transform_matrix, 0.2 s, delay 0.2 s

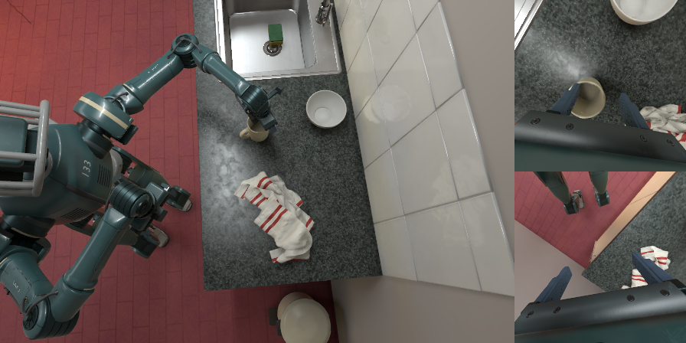R 346 66 286, 0 0 -100, 0 100 0, 110. L 430 513 131, 12 20 -97, 87 -50 0, 70. Camera 641 109 1153, -14 22 -97, 86 52 -1
right matrix: -1.000 0.000 -0.001 0.346 0.000 1.000 0.000 0.066 0.001 0.000 -1.000 0.286; gripper: 0.110
left matrix: 0.483 0.868 0.116 0.430 0.845 -0.497 0.198 0.513 0.230 0.002 -0.973 0.131; gripper: 0.070

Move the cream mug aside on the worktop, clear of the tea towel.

right matrix: -1.000 0.000 0.000 0.346 0.000 1.000 0.000 0.066 0.000 0.000 -1.000 0.286
left matrix: 0.484 0.868 0.114 0.396 0.845 -0.497 0.198 0.504 0.228 0.001 -0.974 0.131; gripper: 0.110
